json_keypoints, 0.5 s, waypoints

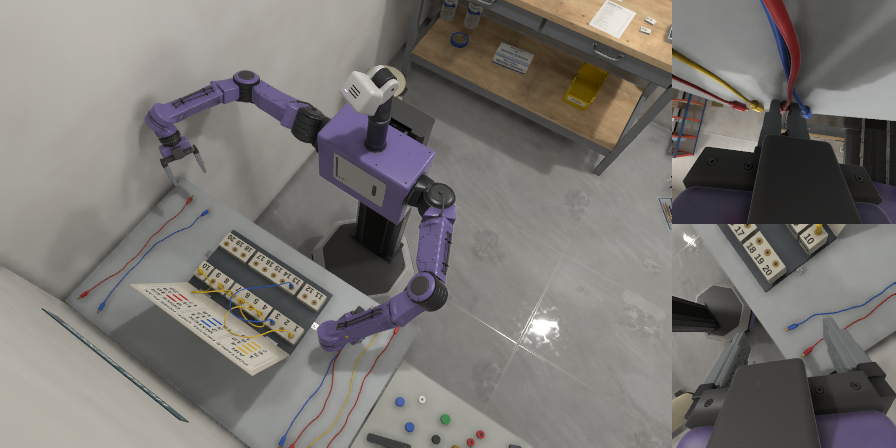R 417 -495 1085, 22 49 -84, 91 -41 0, 94. L 410 263 869, -69 28 -67, -37 -93 0, 11. Base. Camera 829 405 2477, -36 -25 -90, -59 81 1
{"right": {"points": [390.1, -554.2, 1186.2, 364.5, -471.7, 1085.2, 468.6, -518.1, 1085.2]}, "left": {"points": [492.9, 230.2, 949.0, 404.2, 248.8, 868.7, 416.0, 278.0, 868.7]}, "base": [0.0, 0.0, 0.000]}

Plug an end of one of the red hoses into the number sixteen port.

{"right": {"points": [390.2, -554.2, 1186.2, 364.6, -471.7, 1085.3, 468.7, -518.1, 1085.2]}, "left": {"points": [476.0, 216.2, 1064.3, 399.4, 241.4, 974.9, 408.1, 259.4, 974.8]}}
